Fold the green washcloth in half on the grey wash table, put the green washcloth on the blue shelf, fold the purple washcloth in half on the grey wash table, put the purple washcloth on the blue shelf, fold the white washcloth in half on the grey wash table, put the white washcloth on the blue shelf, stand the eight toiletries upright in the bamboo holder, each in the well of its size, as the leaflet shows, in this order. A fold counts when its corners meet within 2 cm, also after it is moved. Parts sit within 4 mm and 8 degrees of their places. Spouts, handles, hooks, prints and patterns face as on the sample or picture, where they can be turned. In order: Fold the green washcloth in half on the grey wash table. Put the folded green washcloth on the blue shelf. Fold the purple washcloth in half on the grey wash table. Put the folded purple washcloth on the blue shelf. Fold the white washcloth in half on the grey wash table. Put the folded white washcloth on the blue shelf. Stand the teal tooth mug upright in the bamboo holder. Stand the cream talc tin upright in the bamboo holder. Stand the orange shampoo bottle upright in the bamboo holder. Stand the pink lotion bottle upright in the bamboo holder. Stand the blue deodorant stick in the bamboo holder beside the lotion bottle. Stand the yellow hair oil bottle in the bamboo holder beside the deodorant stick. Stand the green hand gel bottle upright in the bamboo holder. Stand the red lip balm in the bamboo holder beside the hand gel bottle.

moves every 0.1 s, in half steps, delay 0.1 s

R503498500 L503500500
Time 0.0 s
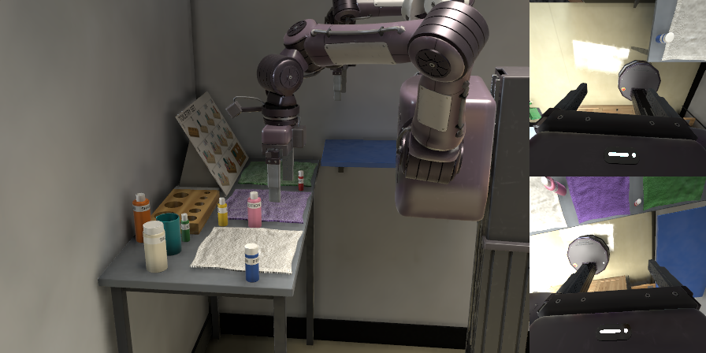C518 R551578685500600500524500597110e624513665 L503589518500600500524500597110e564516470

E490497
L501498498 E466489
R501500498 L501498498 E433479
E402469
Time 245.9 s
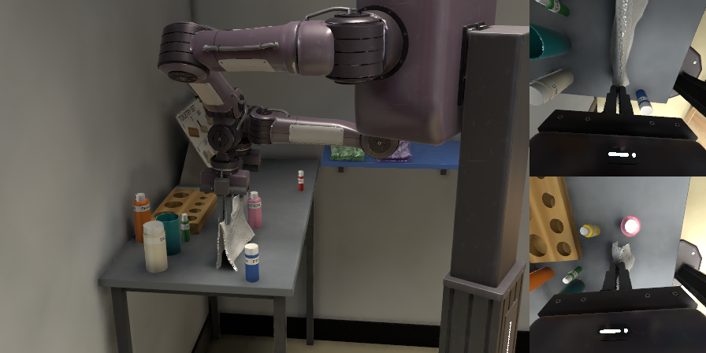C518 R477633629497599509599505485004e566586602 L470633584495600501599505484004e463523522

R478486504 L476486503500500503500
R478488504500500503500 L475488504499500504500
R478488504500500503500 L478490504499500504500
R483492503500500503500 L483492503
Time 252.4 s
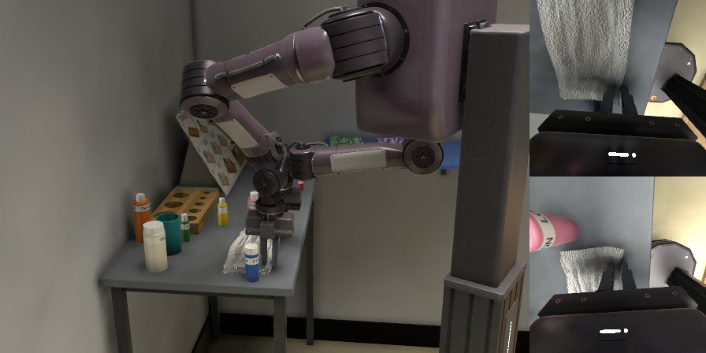C518 R504659624498600509599503485005e590593592 L497659579497600501599503485014e469542529

hold
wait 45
R503498500500500500509 L501500498500500500509
hold
L501498498
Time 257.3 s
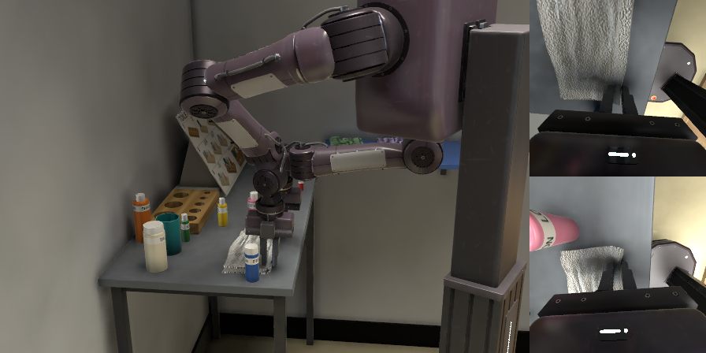C518 R504659624498600509599503485014e590593592 L497659579497600500599503485014e469542529

R500498500
hold
R501498498
R501498498500500500505 L503498500500500500505
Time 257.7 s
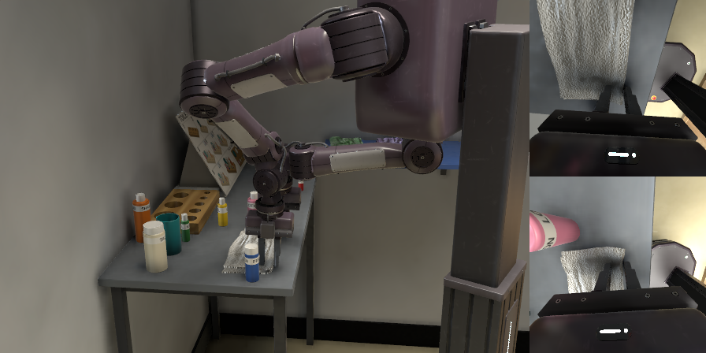C518 R504659624498600509599503485023e590593592 L497659579497600500599503485023e469542529

R500496500 L500494500e499492504
R497490500500500500503 L497490500e500490507
R493480503 L493482503
R488474504502500501503 L488474504500500500505
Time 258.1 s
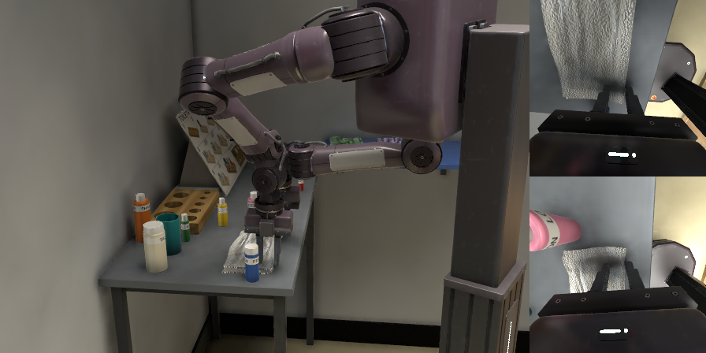C518 R503657624499600509599503485031e589593593 L496657579497600500599503485028e469540530

R481478506 L481478506
R477488506500500500504 L475488507500500500505
R467496506 L464496509
R458498507499500502504 L455500512500500500503
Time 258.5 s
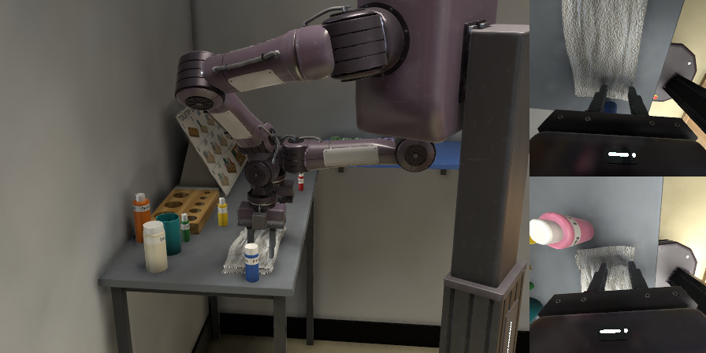C518 R498654625498600509599503485038e586593595 L491654581497600500599503485038e468538529

R454500509 L448500515
R453500508500500500500 L447500516502500501503
R453500508 L450500516e503494510
R460500508500500500503 L455502512
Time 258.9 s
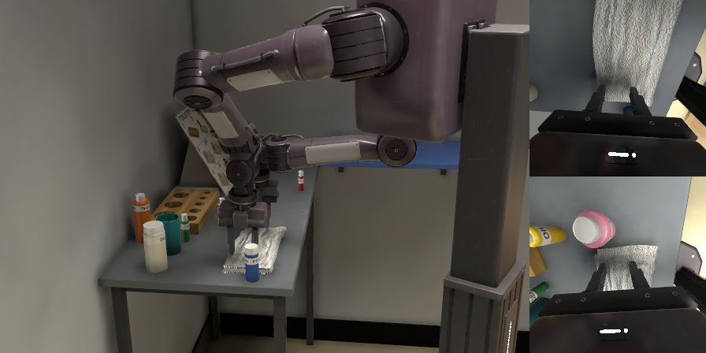C518 R486655628498600509599503485042e572588596 L478655584497600501599503485044e468536529

R471502506 L466502510
R480506503 L478506504
R486510502e480490508 L486510502
R489512502e483492510 L490514500
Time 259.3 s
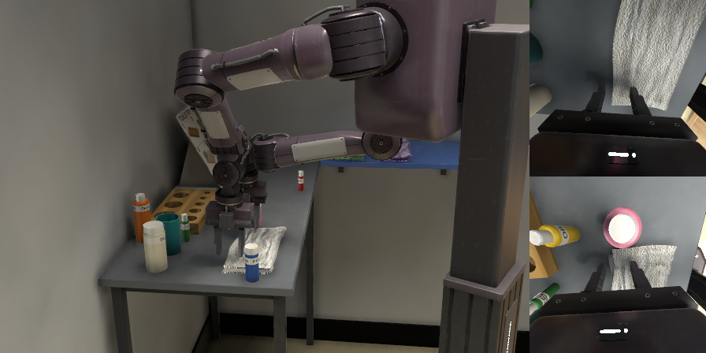C518 R481656629498600509599503485045e567586596 L472656586497600501599503485044e468537530

R492512501e485492507 L493512500
R496508499e487492505 L496508499
R498504499 L498504499e505514503
hold
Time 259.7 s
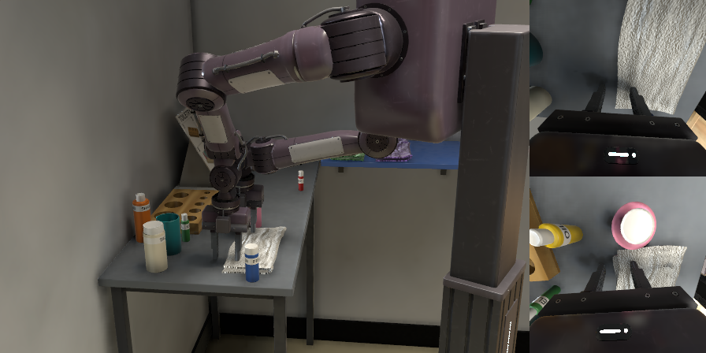C518 R479659629498600509599503485045e565585598 L470659586497600501599503485044e469539530

hold
L503498500
hold
hold
L503498500
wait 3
R503500500 L503502500
R504502501 L503504500
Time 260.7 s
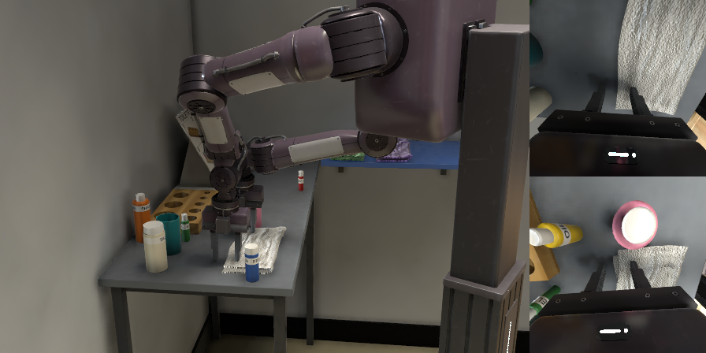C518 R479659629498600509599503485045e565584598 L470659586497600501599504485044e469539530

R503502500 L503504500
R503504500 L503504500
R503502500 L503504500
L503502500500500500503
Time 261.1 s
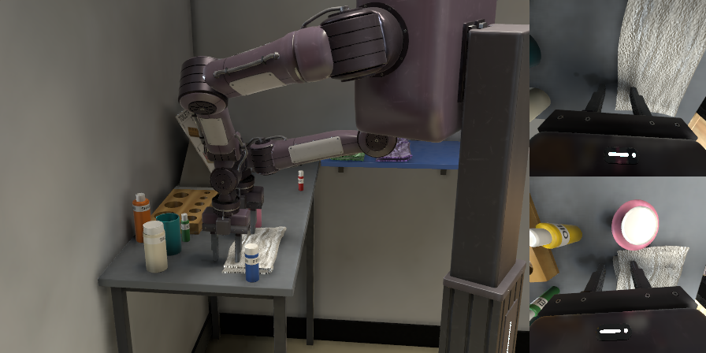C518 R479660629498600509599503485045e564584598 L471660587497600501599504485044e469540530

L503500500500500500503
L503500500500500500503
hold
hold
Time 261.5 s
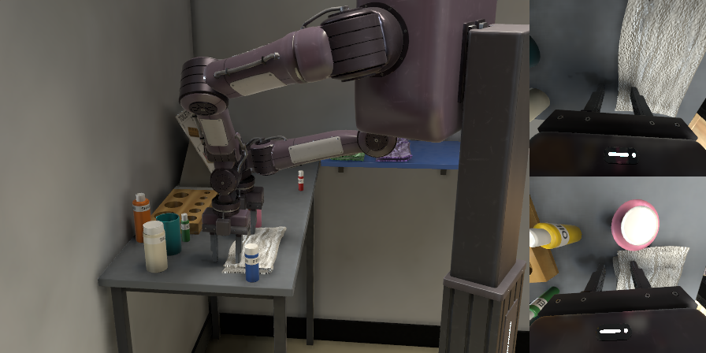C518 R479660629498600509599503485045e564584598 L471660587497600501599503485046e469541530

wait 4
R502500497 L502500497
R501500496
R499498494 L502498494
R497498493 L501498491
R497498490 L500500490
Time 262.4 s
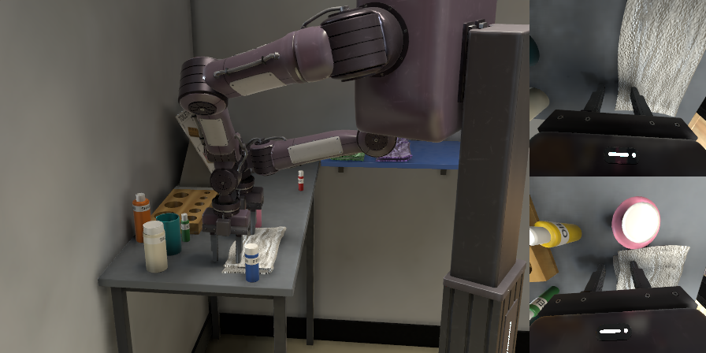C518 R479660629498600509599503485045e564584597 L471660586497600501599503485047e469540530

R495498489e494496505 L498500489
R495500489 L498500489
R496500492 L500500490
R494498491 L500500490
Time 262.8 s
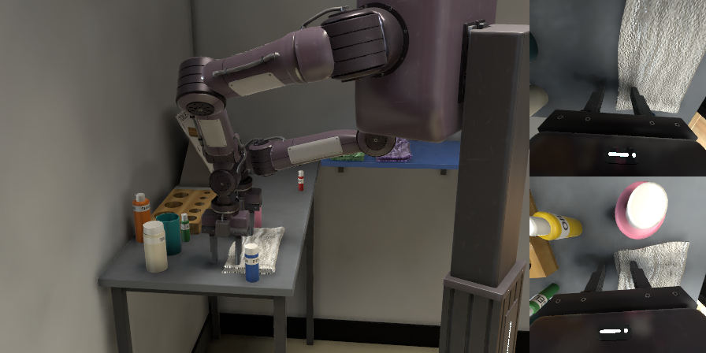C518 R478660627498600509599503485045e564584598 L470660584497600501599503485047e468540528

R496498492 L499500492
hold
hold
R501498498
L502500497
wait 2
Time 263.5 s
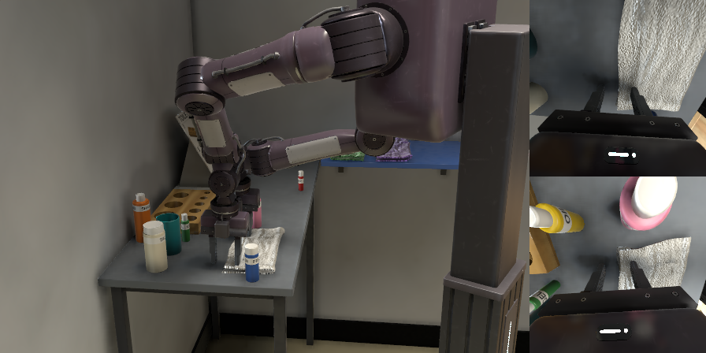C518 R477660625498600509599503485045e563583597 L470660583497600501599503485047e468540527

R500500497 L500500497
R498500496 L498500496
R498498496 L498500496
R499498494e497496508 L497500498
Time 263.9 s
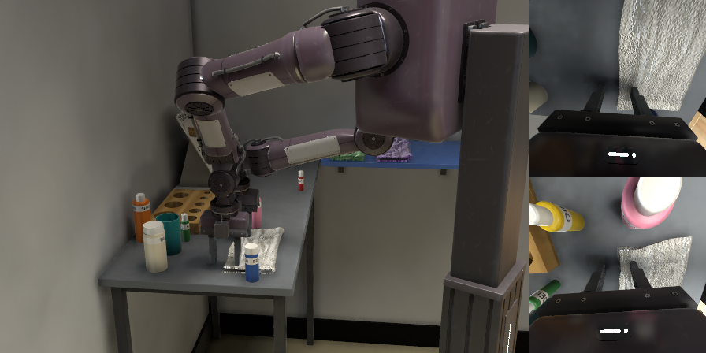C518 R476660625498600509599503485045e562583597 L470660583497600501599503485047e468540527

L497500498
hold
L501498498499500502500
hold
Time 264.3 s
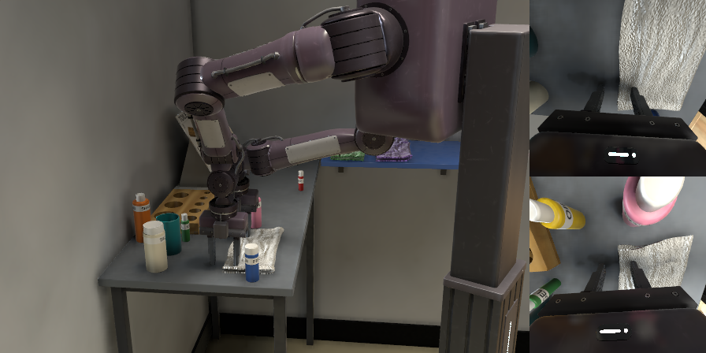C518 R476660625498600509599503485045e562583598 L469660583497600501599503485047e468540527

hold
R501496498 L501498498
R501492498 L501494498
R503490500 L501490498
R504490501500500500497 L503488500500500500495
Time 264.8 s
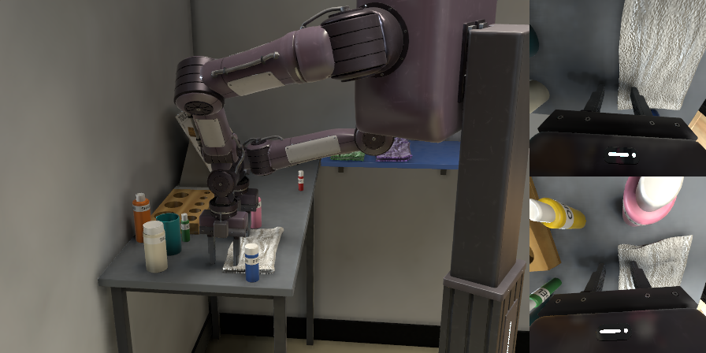C518 R476659624498600509599503485045e563583598 L469659583497600500599503485047e467539527

R508490503497500498500 L507488497501500496500
R512488504493500493492 L511490495499500492490
R517490504491500489500 L513490492496500488500
R518492505489500488489 L516490492498500486497
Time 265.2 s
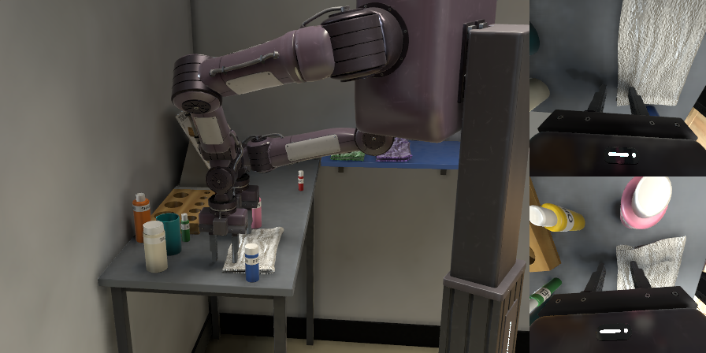C518 R477657625502600505599499485045e562582599 L471657582501600500599499485037e467538526

R517494504490500490500 L513492492499500487500
R512494504493500493500 L510496492499500492500
R509496501496500495500
hold
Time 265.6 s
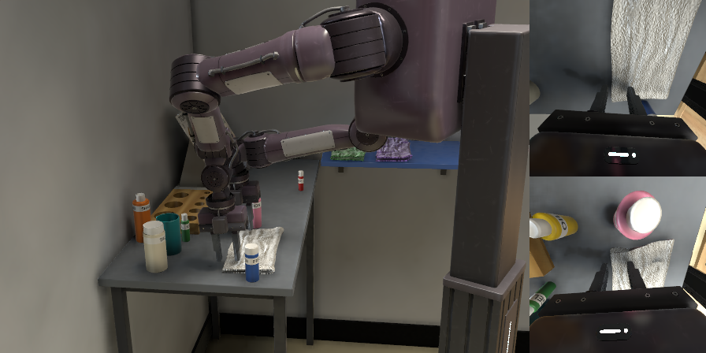C518 R480656626509600499598491485034e559581600 L473656580509600498598491485034e466538524

hold
hold
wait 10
R503502500 L501502498
R502506501 L500504497
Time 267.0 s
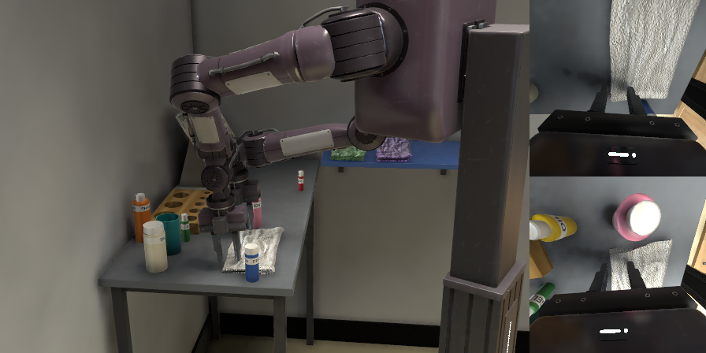C518 R480656626509600499598490485034e559581600 L472657580509600498598491485034e466538524

R502510501 L500508497
R500512500 L500512497
R501510498 L502510497
R503506500 L502508497
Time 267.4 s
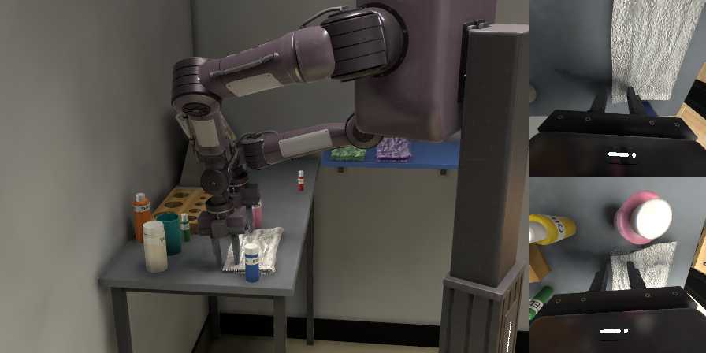C518 R479659626510600499598490485034e558580600 L472659580509600498598491485034e467540525

R503506500 L501508498
R503506500 L503506500
R503504500 L503504500
hold
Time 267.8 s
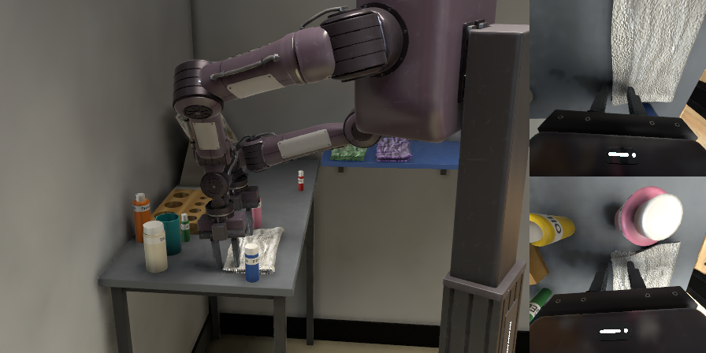C518 R479661626510600499598490485034e557579600 L472660580509600498598491485034e467541525

hold
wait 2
R506500499500502500497 L503500500501500498497
L506500499501500498493
R508500499500500497493 L507500497500500497500
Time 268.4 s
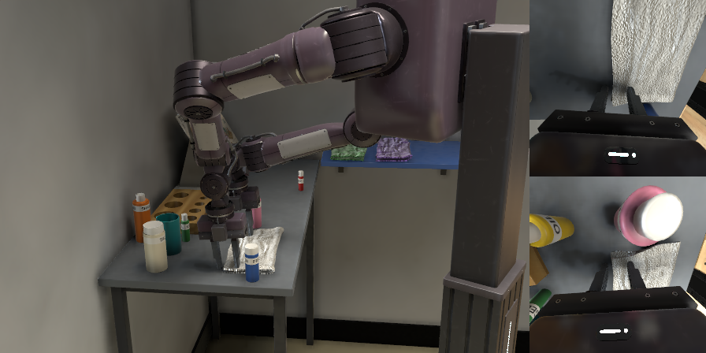C518 R479661626510600499598490484031e557579600 L472661580510600499598490485034e467541525

R508500499500500497490 L508500499500500497488
R508500499500500497500 L508500499500500497500
R508500499500500497496 L506498499500500497496
R508500499500500497500 L506500499500500497500
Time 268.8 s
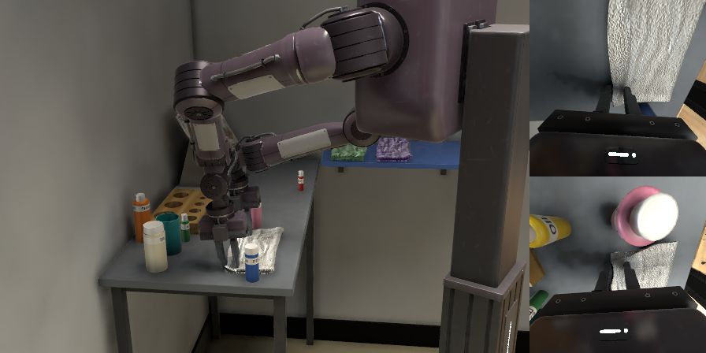C518 R481661626512599498598488484018e556578600 L473661579512599498598488485019e467541525

R507500500500500497500 L506500499500500497500
R507500500
hold
hold
R508500499500500500497 L506500499500500500496
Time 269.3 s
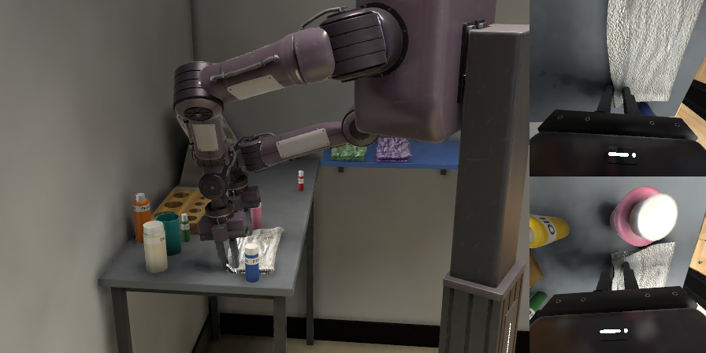C518 R481661626514599498598486485018e556578601 L474661579514599498598486485018e467542525

R508500499500500500492 L508500499500500500492
R508500499
R510500500500500500491 L507498497500500500491
R511500498 L508498499500500500493
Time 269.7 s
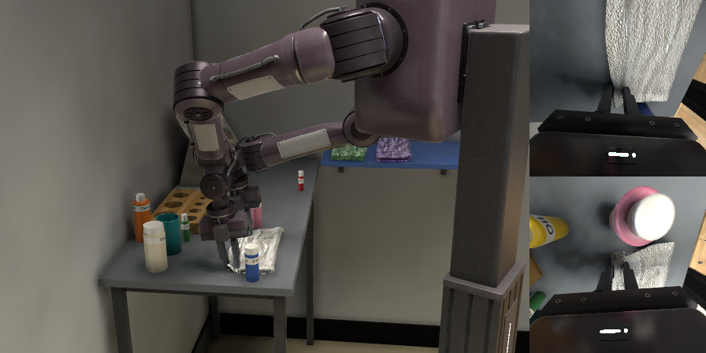C518 R481661626513599498598486485018e557579600 L474661579513599498598486485012e467542525

R511500498 L508500499500500500494
L507502500500500500495
R504500501500500500493 L506502499500500500495
R504500501500500500494 L504500501500500500495
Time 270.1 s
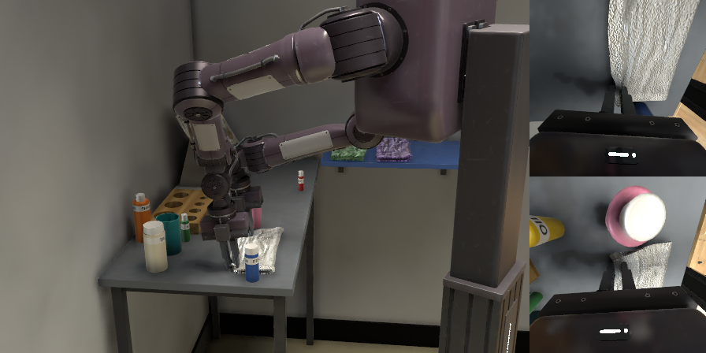C518 R482661626514599498598486485012e558580600 L475660579513599498598487485010e467542524

R503500500500500500494
R502500501500500500495
hold
hold
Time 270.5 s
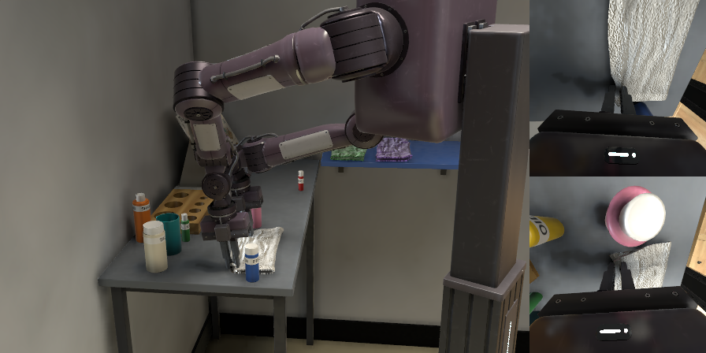C518 R482661626514599498598486485010e558579600 L475660579513599498598487485009e467542524

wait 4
R504496501 L504496501
R504488501 L506490499
R507480500 L507480500e497484505
R510472500 L507472500
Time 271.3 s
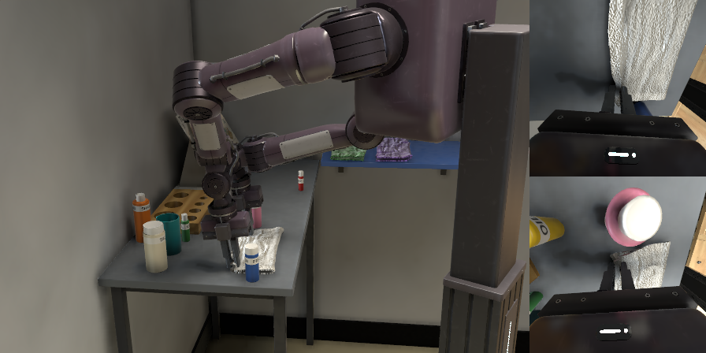C518 R483660626514599498598486485010e559580600 L475660579514599498598486485009e467541524

R511464498500500503500 L507464500
R511460498 L508462499500500503500
R511460498 L510460500
R511460498500500503500 L511460498500500503500
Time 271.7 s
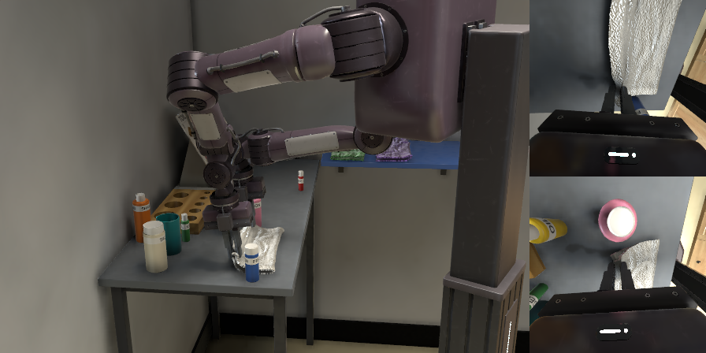C518 R484653626512599498598487485010e563583599 L477653579513599498598487485009e465536523

R513458499502500504500 L513458499502500504500
R517456500504500505500 L514456498502500504500
R516452499505500506500 L517452500504500505500
R516450499507500505500 L516450499505500506500
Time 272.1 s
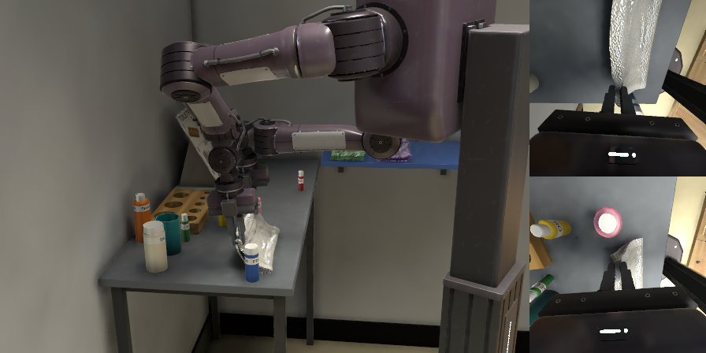C518 R487644626510600500598491484010e569586599 L479644579510599500598490485009e463531519

R513450499507500505500 L513450499507500505500e492470484
R507448500507500505500 L507448500507500505500
R502444501508498503500 L502444501508500506500
R496440502508498503500 L496440499509500504500
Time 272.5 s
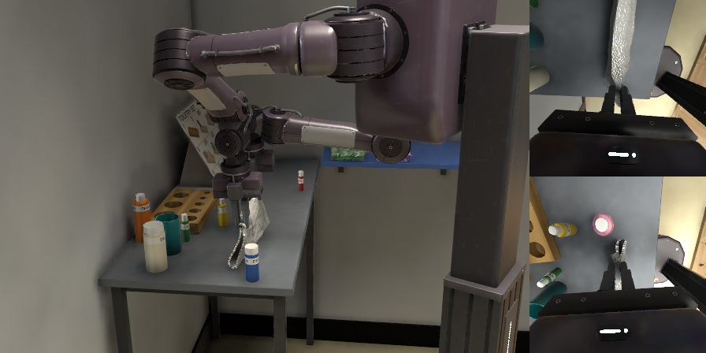C518 R489633625506600505599495484010e573589601 L482633579506600504599495484009e461525515

R496440499509500504500 L495440497510500502500
R495440497510500502500 L495442497510500502500
R496448495510500502500 L496448495508500503500e496470470
R496456495509500501500 L496454495508500503500
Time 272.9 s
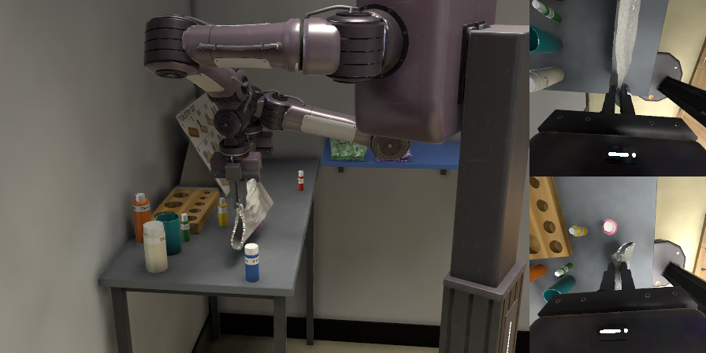C518 R487618625503599513599499485010e573587606 L480618578503599513599499484008e459517505

R496462488506500502500 L498462489506500502500
R495468482506500502500 L497468480506500502500
R496472478506500502500 L494472477507500500500
R496474475504500501500e487498498 L496476475
